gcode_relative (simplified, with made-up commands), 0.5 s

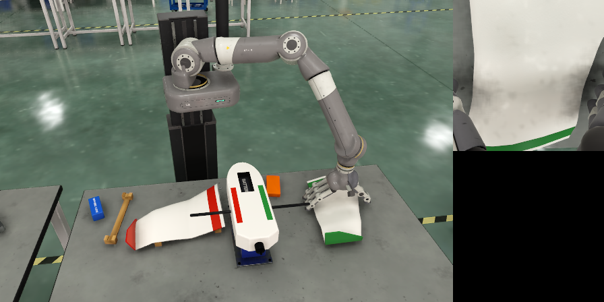R 487 479 17, -1 0 -100, -22 -98 0, 152, tips 0 -119 157, 30 117 161, 0 116 161, -30 115 162. Base. Camera 1331 -142 981, -79 17 -59, 23 97 -2

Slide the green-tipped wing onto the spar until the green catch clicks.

G91 G1 X-0.1 Y-0.7 Z-1.3
M100 (thumb) 0.0 12.9 10.9
M100 (index) 0.0 -13.2 9.2
M100 (middle) 0.0 -13.0 9.0
M100 (ring) 0.0 -13.9 9.8
